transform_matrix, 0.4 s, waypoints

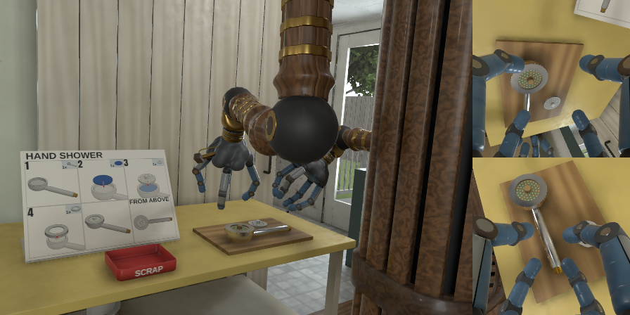R 572 -10 130, 7 66 -74, 63 -61 -48, 61, tips 0 -46 179, 35 0 179, 0 35 179, -35 0 179. L 517 217 172, 40 -4 -92, 36 93 11, 107, tips 0 64 179, 62 0 179, 0 -62 179, -62 0 179. Camera -520 546 416, 94 -32 -13, -32 -95 6
right matrix: 0.771 0.634 0.070 0.572 0.438 -0.606 0.664 -0.010 0.463 -0.481 -0.745 0.130; gripper: 0.061; thumb: 0.000 -0.046 0.179; index: 0.035 0.000 0.179; middle: 0.000 0.035 0.179; ring: -0.035 0.000 0.179
left matrix: -0.845 0.359 0.397 0.517 0.374 0.926 -0.042 0.217 -0.382 0.113 -0.917 0.172; gripper: 0.107; thumb: 0.000 0.064 0.179; index: 0.062 0.000 0.179; middle: 0.000 -0.062 0.179; ring: -0.062 0.000 0.179

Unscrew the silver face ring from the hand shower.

right matrix: 0.755 0.652 0.071 0.570 0.403 -0.547 0.734 -0.010 0.518 -0.525 -0.676 0.120; gripper: 0.042; thumb: 0.000 -0.037 0.178; index: 0.026 0.000 0.177; middle: 0.000 0.026 0.177; ring: -0.026 0.000 0.177
left matrix: -0.566 0.799 0.202 0.520 0.813 0.582 -0.023 0.167 -0.136 0.152 -0.979 0.156; gripper: 0.108; index: 0.063 0.000 0.179; middle: 0.000 -0.063 0.179; ring: -0.063 0.000 0.179
